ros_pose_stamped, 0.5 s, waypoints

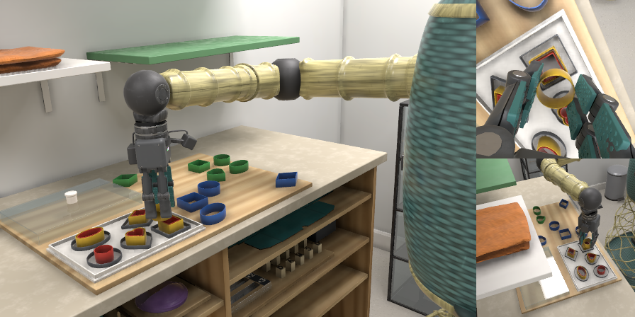R 650 144 82, -1 -1 -100, -50 86 0, 41. Camera 47 834 469, 49 -82 -31, -86 -50 -4
pose: {position: {x: 0.6499, y: 0.1435, z: 0.0824}, orientation: {x: 0.260, y: -0.965, z: 0.003, w: 0.007}}
gripper: {position: 0.0407}

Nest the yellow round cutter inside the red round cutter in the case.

pose: {position: {x: 0.6759, y: 0.2621, z: 0.0804}, orientation: {x: 0.260, y: -0.965, z: 0.002, w: 0.002}}
gripper: {position: 0.0370}
